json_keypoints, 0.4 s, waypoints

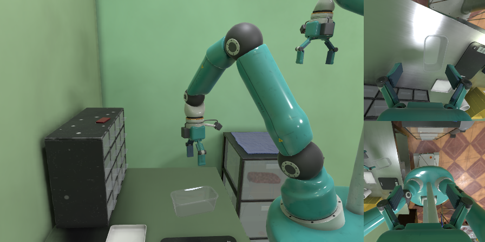R 302 35 508, 0 0 -100, 0 -100 0, 96. L 317 426 161, -11 -3 -99, -97 -22 11, 96. Camera -507 580 540, 96 -12 -26, -12 -99 2
{"right": {"points": [302.0, 34.6, 628.4, 301.9, 92.6, 508.4, 301.8, -23.4, 508.4]}, "left": {"points": [330.2, 430.2, 280.1, 261.1, 413.5, 167.3, 373.5, 438.7, 154.4]}}

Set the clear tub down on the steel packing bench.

{"right": {"points": [302.0, 34.7, 628.4, 302.0, 92.7, 508.4, 301.9, -23.3, 508.4]}, "left": {"points": [330.4, 430.3, 282.6, 261.0, 413.4, 170.1, 373.4, 438.4, 156.7]}}
